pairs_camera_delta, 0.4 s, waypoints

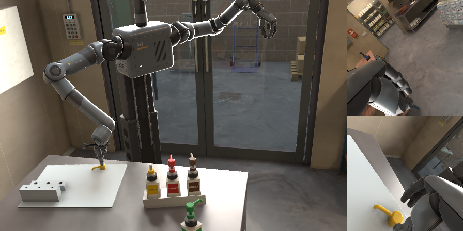R -373 227 1837, 6 90 44, -31 -40 86, 45, tips 16 16 123, 26 77 125, 6 77 125, -13 40 66. L 496 -424 1897, 7 90 44, -87 -16 46, 5, tips 17 -36 124, 24 -57 125, 6 -57 125, -13 -40 67. Base. Camera 1906, -7 -90 -43

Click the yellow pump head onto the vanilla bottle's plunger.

R: position x=+3 y=+29 z=+14 rotation rx=-0.5 ry=-0.2 rz=-0.3 grip=-1 thumb thumb_x=+0 thumb_y=+0 thumb_z=+0 middle middle_x=+0 middle_y=+0 middle_z=+0 ring ring_x=+0 ring_y=+0 ring_z=+0 | L: position x=+0 y=+0 z=+0 grip=+1 thumb thumb_x=+0 thumb_y=+0 thumb_z=+0 index index_x=+0 index_y=+0 index_z=+0 middle middle_x=+0 middle_y=+0 middle_z=+0 ring ring_x=+0 ring_y=+0 ring_z=+0
